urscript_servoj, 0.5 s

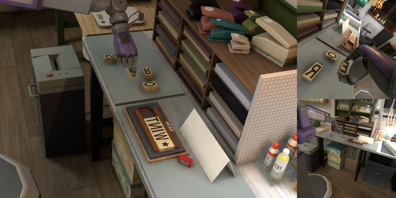R joints 7 74 143 -42 -76 109, 656 -196 832, 10 -7 -99, -22 -98 5, 24, tips 15 15 122, 15 76 123, 7 33 77, -8 29 70, -17 30 61. Torso joints 698. Base. Camera 75 -1214 1613, 43 66 -61, 87 -49 8
servoj([0.1188, 1.2878, 0.143, -0.7260, -1.3251, 1.9044])
rq_move(189)
set_thumb([0.015, 0.015, 0.122])
set_index([0.015, 0.076, 0.123])
set_middle([0.007, 0.033, 0.077])
set_ring([-0.008, 0.029, 0.070])
set_little([-0.017, 0.030, 0.061])
set_torso([0.698])
set_base([0.000, 0.000, 0.0000])

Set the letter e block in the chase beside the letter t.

servoj([0.2325, 1.2628, 0.102, -0.7486, -0.9918, 1.5469])
rq_move(230)
set_thumb([0.015, 0.023, 0.121])
set_index([0.016, 0.068, 0.122])
set_middle([0.007, 0.033, 0.076])
set_ring([-0.008, 0.029, 0.068])
set_little([-0.016, 0.031, 0.062])
set_base([0.000, 0.000, -0.0001])
